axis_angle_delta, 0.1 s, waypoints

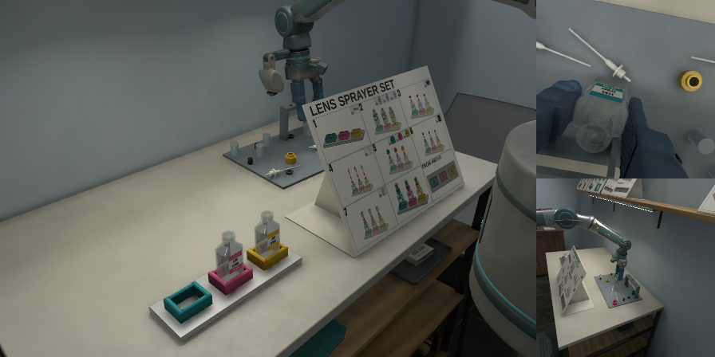R 728 -170 106, -15 -2 -99, 19 98 -5, 42. Base. Camera 3 714 532, 61 -63 -48, -72 -70 -1

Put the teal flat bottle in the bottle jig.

position: -2.2 6.7 0.3; rotation: 0.12 -0.04 0.99 5.3; gripper: 3.2
base: 0.1 0.0 0.0
